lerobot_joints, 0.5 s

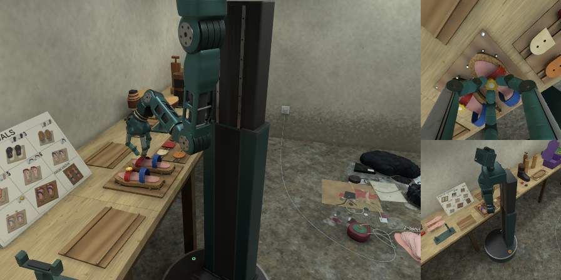R joints 104 2 113 29 -87 136, 50 -346 884, 0 0 -100, -59 81 0, 20, tips 0 -17 152, 17 10 152, -16 9 152. Torso joints 742. Base. Camera 759 516 1465, -73 -52 -44, -58 81 0
{"j1.pos": 103.7, "j2.pos": 1.6, "j3.pos": 113.2, "j4.pos": 29.1, "j5.pos": -86.6, "j6.pos": 136.1, "grip.pos": 14, "thumb_x.pos": 0.0, "thumb_y.pos": -16.8, "thumb_z.pos": 151.9, "index_x.pos": 16.9, "index_y.pos": 9.8, "index_z.pos": 151.7, "middle_x.pos": -16.4, "middle_y.pos": 9.5, "middle_z.pos": 151.9, "t1.pos": 742.5, "forward.pos": 0.0, "left.pos": 0.0, "turn_left.pos": 0.0}

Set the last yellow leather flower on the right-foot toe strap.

{"j1.pos": 103.1, "j2.pos": 1.1, "j3.pos": 111.8, "j4.pos": 28.8, "j5.pos": -84.7, "j6.pos": 135.6, "grip.pos": 4, "thumb_x.pos": 0.0, "thumb_y.pos": -8.9, "thumb_z.pos": 148.2, "index_x.pos": 7.1, "index_y.pos": 4.1, "index_z.pos": 146.8, "middle_x.pos": -6.6, "middle_y.pos": 3.9, "middle_z.pos": 146.9, "t1.pos": 742.5, "forward.pos": 0.0, "left.pos": 0.0, "turn_left.pos": 0.0}
